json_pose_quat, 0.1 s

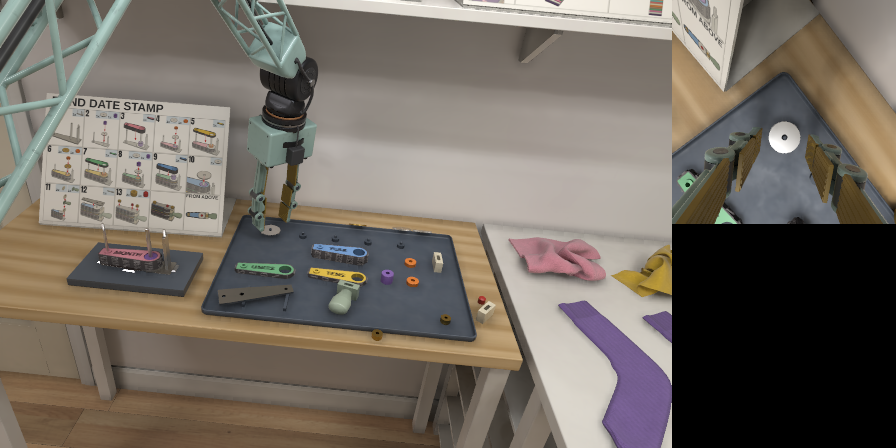R 879 -232 60, 9 10 -99, 71 -71 -1, 60. Base. Camera -104 -395 644, 86 1 -52, 6 -100 8
{"arm": {"position": [0.879, -0.232, 0.060], "rotation": [0.029, -0.922, -0.381, -0.063], "gripper": 0.060}, "base": [0.000, 0.000, 0.000]}

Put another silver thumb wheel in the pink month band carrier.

{"arm": {"position": [0.879, -0.231, 0.061], "rotation": [0.027, -0.922, -0.381, -0.066]}}
